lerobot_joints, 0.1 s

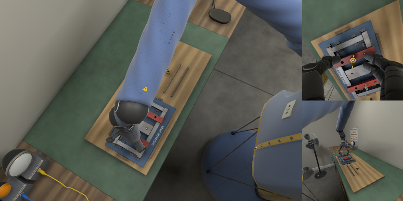R joints 125 1 -121 105 -52 26 -128, 653 159 68, 0 0 -100, 79 -61 0, 64, tips 0 -46 173, 15 41 174, -15 41 174. Torso joints 544. Base. Camera 470 322 992, 16 -33 -93, -95 -32 -5
{"j1.pos": 125.1, "j2.pos": 1.0, "j3.pos": -121.1, "j4.pos": 105.5, "j5.pos": -52.0, "j6.pos": 26.1, "j7.pos": -128.4, "grip.pos": 42, "thumb_x.pos": 0.0, "thumb_y.pos": -45.6, "thumb_z.pos": 172.8, "index_x.pos": 15.2, "index_y.pos": 41.4, "index_z.pos": 174.2, "middle_x.pos": -15.2, "middle_y.pos": 41.3, "middle_z.pos": 174.0, "t1.pos": 544.1, "forward.pos": 0.0, "left.pos": 0.0, "turn_left.pos": 0.0}

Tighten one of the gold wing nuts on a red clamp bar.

{"j1.pos": 125.4, "j2.pos": 1.1, "j3.pos": -120.9, "j4.pos": 105.5, "j5.pos": -52.1, "j6.pos": 26.4, "j7.pos": -128.4, "grip.pos": 47, "thumb_x.pos": 0.0, "thumb_y.pos": -48.2, "thumb_z.pos": 176.1, "index_x.pos": 15.2, "index_y.pos": 47.4, "index_z.pos": 178.2, "middle_x.pos": -15.2, "middle_y.pos": 47.3, "middle_z.pos": 178.0, "t1.pos": 544.2, "forward.pos": -0.1, "left.pos": -0.1, "turn_left.pos": 0.0}
